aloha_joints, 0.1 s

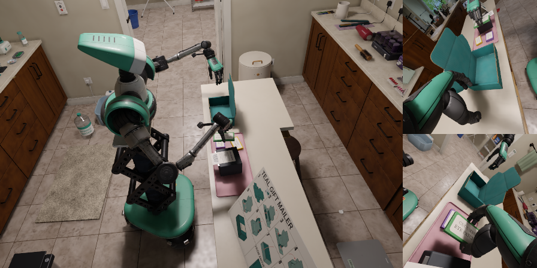R joints 39 40 -28 107 78 -87 -47, 458 -134 997, 12 -1 -99, 7 100 0, 51, tips 15 14 125, 23 80 125, 6 80 125, -10 42 56, -22 42 51. L joints 28 60 -6 98 92 -88 -45, 456 342 1032, -1 0 -100, -47 88 0, 63, tips 15 -8 124, 24 -86 125, 6 -86 125, -10 -40 66, -21 -39 60. Torso joints 314. Base. Camera 367 -1179 2007, -2 73 -68, 99 -6 -8
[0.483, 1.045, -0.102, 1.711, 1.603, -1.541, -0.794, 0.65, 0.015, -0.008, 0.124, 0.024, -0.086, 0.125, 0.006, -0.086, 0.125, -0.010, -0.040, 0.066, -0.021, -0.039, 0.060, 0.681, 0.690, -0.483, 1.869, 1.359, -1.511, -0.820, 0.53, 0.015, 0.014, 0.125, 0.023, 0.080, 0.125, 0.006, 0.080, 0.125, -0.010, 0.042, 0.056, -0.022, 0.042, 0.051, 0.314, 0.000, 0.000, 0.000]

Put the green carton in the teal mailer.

[0.481, 1.045, -0.101, 1.711, 1.604, -1.540, -0.794, 0.65, 0.015, -0.009, 0.124, 0.024, -0.085, 0.125, 0.006, -0.086, 0.125, -0.010, -0.040, 0.066, -0.021, -0.039, 0.060, 0.737, 0.582, -0.577, 1.865, 1.277, -1.496, -0.742, 0.37, 0.016, 0.031, 0.122, 0.023, 0.071, 0.125, 0.006, 0.071, 0.124, -0.010, 0.041, 0.056, -0.022, 0.042, 0.051, 0.314, 0.000, 0.000, 0.000]
